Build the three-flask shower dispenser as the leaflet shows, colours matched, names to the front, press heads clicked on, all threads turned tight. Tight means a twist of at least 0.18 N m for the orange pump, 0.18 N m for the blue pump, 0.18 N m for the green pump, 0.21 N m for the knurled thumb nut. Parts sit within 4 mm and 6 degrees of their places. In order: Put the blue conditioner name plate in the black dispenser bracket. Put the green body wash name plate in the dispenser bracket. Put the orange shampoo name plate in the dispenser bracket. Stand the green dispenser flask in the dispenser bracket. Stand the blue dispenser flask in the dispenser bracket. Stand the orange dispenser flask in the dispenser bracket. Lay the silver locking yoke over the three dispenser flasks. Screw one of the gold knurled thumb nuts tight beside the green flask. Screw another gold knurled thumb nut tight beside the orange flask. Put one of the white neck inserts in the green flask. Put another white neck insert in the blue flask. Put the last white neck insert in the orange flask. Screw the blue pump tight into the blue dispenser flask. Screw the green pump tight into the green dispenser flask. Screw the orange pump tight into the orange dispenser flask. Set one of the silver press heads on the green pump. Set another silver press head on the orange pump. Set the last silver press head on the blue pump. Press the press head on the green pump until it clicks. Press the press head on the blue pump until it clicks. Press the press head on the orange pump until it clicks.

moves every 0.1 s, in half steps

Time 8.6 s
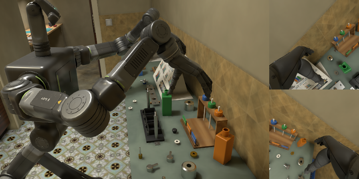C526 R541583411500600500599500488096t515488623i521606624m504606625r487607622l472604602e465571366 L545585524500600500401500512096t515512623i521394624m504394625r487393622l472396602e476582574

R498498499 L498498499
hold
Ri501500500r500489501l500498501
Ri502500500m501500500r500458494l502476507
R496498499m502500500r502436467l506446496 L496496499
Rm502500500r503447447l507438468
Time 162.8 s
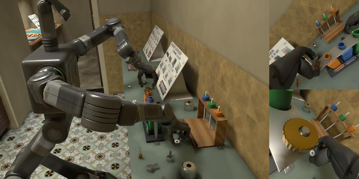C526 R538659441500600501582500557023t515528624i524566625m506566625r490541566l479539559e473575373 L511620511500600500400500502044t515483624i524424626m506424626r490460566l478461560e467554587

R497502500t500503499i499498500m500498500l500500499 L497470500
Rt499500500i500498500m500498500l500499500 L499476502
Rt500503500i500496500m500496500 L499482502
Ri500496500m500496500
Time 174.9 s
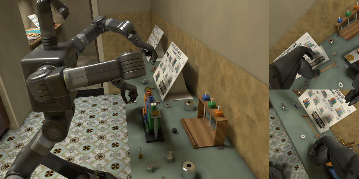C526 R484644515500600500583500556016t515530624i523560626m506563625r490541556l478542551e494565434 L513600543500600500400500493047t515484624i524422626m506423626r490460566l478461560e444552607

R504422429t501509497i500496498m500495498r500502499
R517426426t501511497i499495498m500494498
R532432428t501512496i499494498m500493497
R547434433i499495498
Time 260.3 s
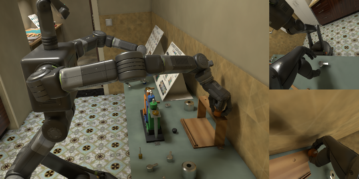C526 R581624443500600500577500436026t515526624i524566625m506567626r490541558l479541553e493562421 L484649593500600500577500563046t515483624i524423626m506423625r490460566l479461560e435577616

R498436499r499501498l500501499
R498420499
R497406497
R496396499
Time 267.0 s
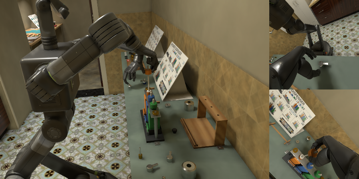C526 R511595498502600496594499534025t515526624i524566625m506567626r490543555l478542551e479532413 L484649593500600500577500563046t515483624i524423626m506423625r490460566l479461560e435577616

hold
hold
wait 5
R500506497
R500516497501500498500
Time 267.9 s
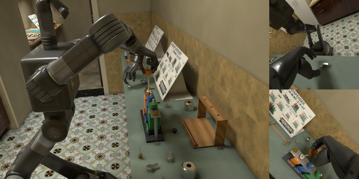C526 R512596498503600496594499534025t515526624i524566625m506567626r490543555l478542551e480532413 L484649593500600500577500563046t515483624i524423626m506423625r490460566l479461560e435577616

R500524497
R498530496
R497540497
R498548499
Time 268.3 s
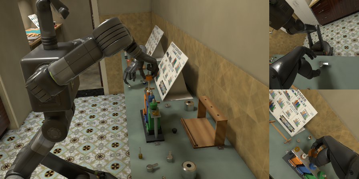C526 R512604498503600497594498534025t515526624i524566625m506567626r490543555l478542551e482535414 L484649593500600500577500563046t515483624i524423626m506423625r490460566l479461560e435577616

R498554499e513518513
R498554496
R497546497
R497534497
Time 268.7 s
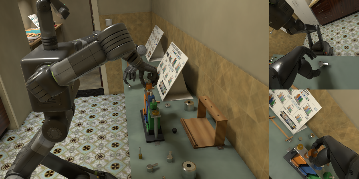C526 R512614498503600497594498534025t515526624i524566625m506567626r490543555l478542551e485539416 L484649593500600500577500563046t515483624i524423626m506423625r490460566l479461560e435577616

R497524497
R498514499
R498510499
R500506497
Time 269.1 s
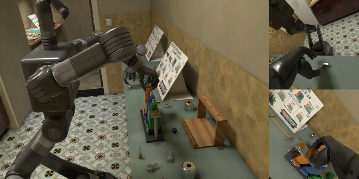C526 R512619498503600497594498534025t515526624i524566625m506567626r490543555l478542551e486542416 L484649593500600500577500563046t515483624i524423626m506423625r490460566l479461560e435577616

R498502496
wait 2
R498498499
hold
R498502499
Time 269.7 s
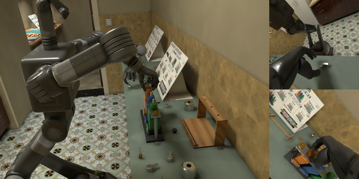C526 R512619498503600497594498534025t515526624i524566625m506567626r490543555l478542551e486542416 L484649593500600500577500564046t515483624i524423626m506423625r490460566l479461560e435577616

R500504497
R498504496
R498502496
hold
R498500499t499511497m500493497
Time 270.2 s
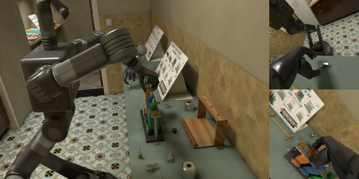C526 R512620498503600497594498534025t515526624i524566625m506567626r490543555l478542551e486543416 L484649593500600500577500563046t515483624i524423626m506423625r490460566l479461560e435577616

R497500500500506500500
R496502499500514500500
R497500497500526500500t500513497i499494498m500492497
R500500497500534500500t502515496i498493498m500491497
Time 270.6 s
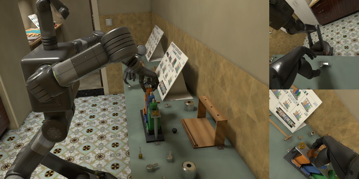C526 R512620498503600497597498524025t513526624i524565625m506567626r490543555l478542551e487542419 L484649593500600500577500563046t515483624i524423626m506423625r490460566l479461560e435577616

R500500497500536500500t503517496m500490497
R500500497500534500500
R498496496500522500500
R497492497500510500500m500490496
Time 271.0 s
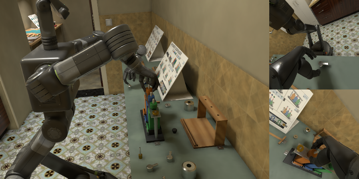C526 R512620498502600496600499501025t514526624i523565625m506567626r490543555l478542551e487542425 L484649593500600500577500564046t515483624i524423626m506423625r490460566l479461560e435577616

Rt503514497i499494499m500491497
R498492499t502512497i499495499m500492497
Rt502514496i499494498
Rt502516496i499493498m500490497
R497498497t502517495m500490496
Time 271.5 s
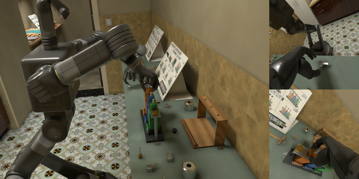C526 R512620498501600496600499500025t514526624i523565625m507567626r490543555l478542551e487542426 L484649593500600500577500563046t515483624i524423626m506423625r490460566l479461560e435577616

Ri499492498
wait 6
Rt503516496i499493498
R498496499t501508498i499496499m500495498
R500492497t499500500i500501500m500501500
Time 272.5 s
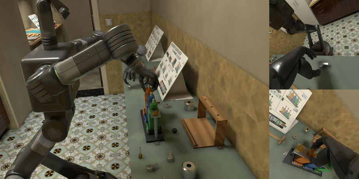C526 R512620498501600496600499500026t515526624i524565625m507567626r490543555l478542551e487542426 L484649593500600500577500563046t515483624i524423626m506423625r490460566l479461560e435577616

Rt500499500
R500494497500500503500t500499500i500502500m500502500
R507496498501500511500t500498500i500502500m500502500
R517500495505500519500t500497500i500503500m500503500
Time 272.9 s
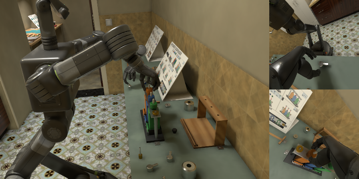C526 R513619498496600497600504500032t515522625i524568625m507570626r490543555l478542551e487542425 L484649593500600500577500563046t515483624i524423626m506423625r490460566l479461560e435577616

R522502492505500525500t500491500i500509500m500508500r500499502l500499501
R522502495506500528500t500493499m500507499r500498506l501498505
R519500505503500518500t500496499r500499505l501499504
R514500514m499501499r500499507l501499506
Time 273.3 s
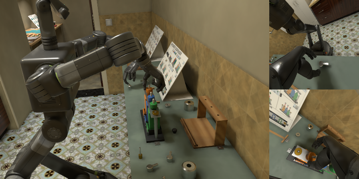C526 R516620498480598500598520500052t515510624i524576626m507577625r490541560l478540554e489547422 L484649593500600500577500563046t515483624i524423626m506423625r490460566l479461560e435577616

R515500517500500500500t500504500
R520502511t501508500r500499505l500499504
R524504502t501511500r500500502l500500502
R526504490t500514500
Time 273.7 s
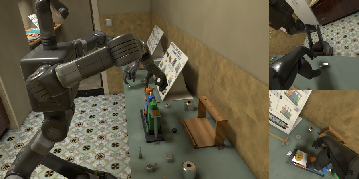C526 R520621501480598500598520501056t519506624i524577626m506577625r490541565l478539559e490549425 L484649593500600500577500564046t515483624i524423626m506423625r490460566l479461560e435577616

R523504478t497516500r500500501
R520504470t494516499
R508504462t490513499
R496504458t486507499
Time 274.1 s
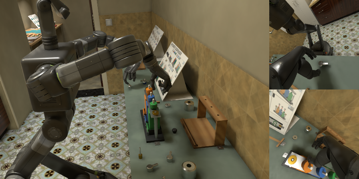C526 R524621496480598500598520500035t519527623i524577626m506577625r490540566l478539559e490549421 L485649593500600500577500563046t515483624i524423626m506423625r490460566l479461560e435577616

R478498467t488498500
R468494482t495494501
R467492499t502492501
R471494513t504493501
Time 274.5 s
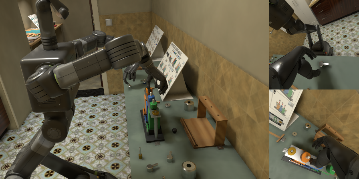C526 R519621493481598500598519500040t511521624i524577626m506577625r490540566l478539559e489548417 L484649593500600500577500563046t515483624i524423626m506423625r490460566l479461560e435577616

R481496520
R490498525t505497500
R499498527t507499500
R504498527t509502500
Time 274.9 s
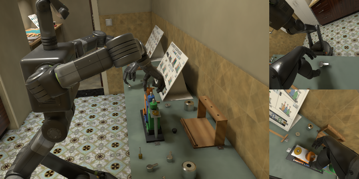C526 R516621498480598499598520501052t511510624i524577626m506577625r490540566l478539559e489548421 L484649593500600500577500563046t515483624i524423626m506423625r490460566l479461560e435577616

R515500520t509506500
R524502512t507509500
R528502500t504511500
R529504490t500512500
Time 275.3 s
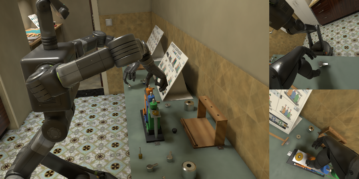C526 R520621501480598500598520501051t522511625i524577626m506577625r490540566l478539559e490549424 L484649593500600500577500564046t515483624i524423626m506423625r490460566l479461560e435577616

R523504478t497512500
R516502471t494509499e499498486
R505502465t491505499
R495500462t488500500
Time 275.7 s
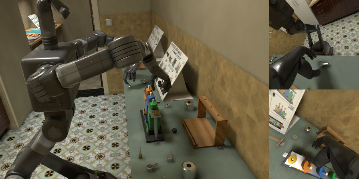C526 R524622496480598500598520500035t521527623i524577626m506577625r490540566l478539559e490549421 L484649593500600500577500563046t515483624i524423626m506423625r490460566l479461560e435577616

R480498468t489496500
R470496480t491492501
R468492498t497493500
R473494511t501494501
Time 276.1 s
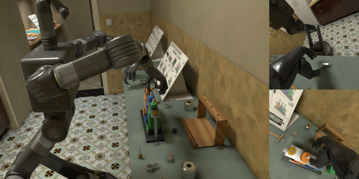C526 R518621493481598500598519500042t511520624i524577626m506577625r490540566l478539559e489548417 L484649593500600500577500564046t515483624i524423626m506423625r490460566l479461560e435577616

R481496520t504496501
R490498525
R500498526t507499500
R507498526t509502500
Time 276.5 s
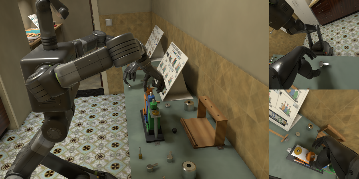C526 R516621497480598499598520501050t509511624i524577626m506577625r490540566l478539559e489548421 L484649593500600500577500563046t515483624i524423626m506423625r490460566l479461560e435577616

R516500521t510506500
R524502512t509510500
R527502499t505511500
R527504489t501512499
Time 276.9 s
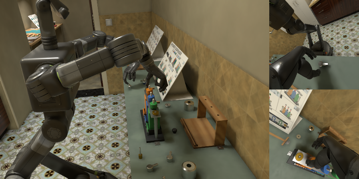C526 R520622501480598500598520501049t523513625i524577626m506577625r490540566l478539559e490549425 L484649593500600500577500564046t515483624i524423626m506423625r490460566l479461560e435577616

R523504478t497511499
R518504471t494509499
R506502464t491504500
R495500462t489500500
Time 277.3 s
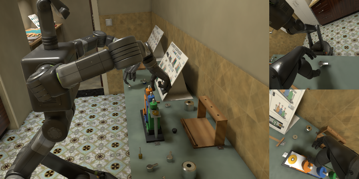C526 R524622496480598500598520500034t521527623i524577626m506577625r490540566l478539559e490550421 L484649593500600500577500563046t515483624i524423626m506423625r490460566l479461560e435577616

R480498468t489495500
R470496480t491491501
R468492498t497492501
R473492511t500493501
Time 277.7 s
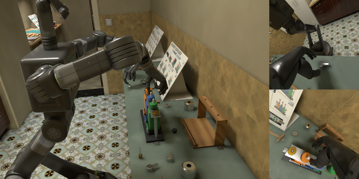C526 R518622493481598500598519500042t510519624i524577626m506577625r490540566l478539559e489548417 L484649593500600500577500563046t515483624i524423626m506423625r490460566l479461560e435577616

R481496520t503495501e498488524
R490498525t505496500e500492528
R500498526t507499500
R507498523t509502500
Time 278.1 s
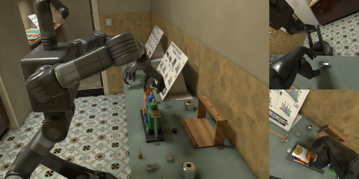C526 R516622498480598499598520501051t510511624i524577626m506577625r490540566l478539559e489547422 L484649593500600500577500563046t515483624i524423626m506423625r490460566l479461560e435577616

R517500517t509506500
R525502510t507509500
R528504500t504511500
R527504489t500512500
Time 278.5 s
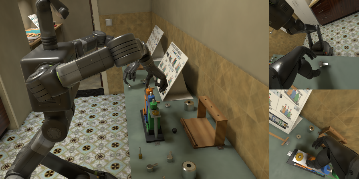C526 R520622501480598500598520501051t521510625i524577626m506577625r490540566l478539559e490549425 L484649593500600500577500564046t515483624i524423626m506423625r490460566l479461560e435577616

R523504478t497512499
R517504470t493511499
R506502464t490506499
R496502461t488501500
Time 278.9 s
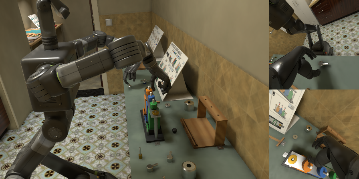C526 R523623497480598500598520500035t522527623i524577626m506577625r490540566l478539559e490550421 L484649593500600500577500563046t515483624i524423626m506423625r490460566l479461560e435577616

R481498469t489495501
R470494480t493492501
R468492498t498493501
R473494511t502494501
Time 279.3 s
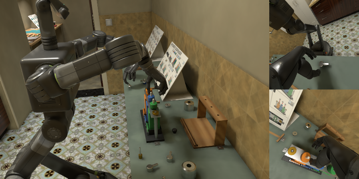C526 R518622493481598500598519500042t511520624i524577626m506577625r490540566l478539559e489548417 L484649593500600500577500564046t515483624i524423626m506423625r490460566l479461560e435577616

R484496520t504496500
R491498524
R496498517t507499500
Rt509503500
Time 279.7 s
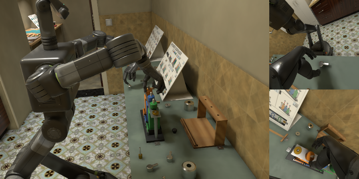C526 R516622497480598499598520501050t511511624i524577626m506577625r490540566l478539559e489548421 L484649593500600500577500563046t515483624i524423626m506423625r490460566l479461560e435577616

Rt509505500
Rt508507500
Rt507509500
R508498506t505510500
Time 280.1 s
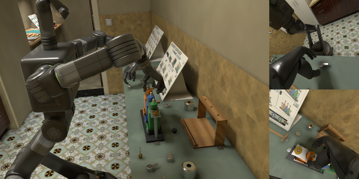C526 R516622497480598499598520501051t516511624i524577626m506577625r490540566l478539559e489548421 L484649593500600500577500564046t515483624i524423626m506423625r490460566l479461560e435577616

R518500522t504511500
R516500531t503513499
R499496530t501513499
R477494507t499509499
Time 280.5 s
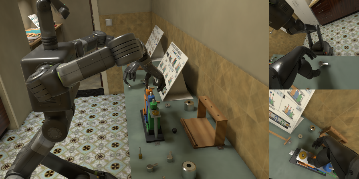C526 R517622504480598499598520501039t520522624i524577626m506577625r490540566l478539559e490549427 L484649593500600500577500564046t515483624i524423626m506423625r490460566l479461560e435577616

R459490474t496498500
R469490452t496495501
R501498444t496494501
R530506463t498496500
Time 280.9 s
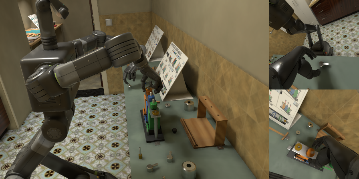C526 R514621494481598500598519500043t515518625i524577626m506577625r490540566l478539559e489547419 L484649593500600500577500564046t515483624i524423626m506423625r490460566l479461560e435577616

R545510493e503508505
R539508519e507510529
R522502539e507508542
R501498547t507511501
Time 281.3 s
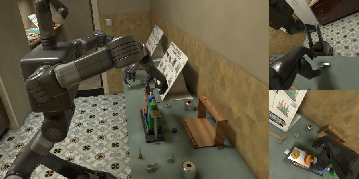C526 R519623498480598499598520501059t501503622i524577626m506577625r490540566l478539559e490549422 L484649593500600500577500563046t515483624i524423626m506423625r490460566l479461560e435577616

R481492546t515517501
R473490524500502490500t518521501
R469494485499502479500t510518499
R468496463500502474500t501502500
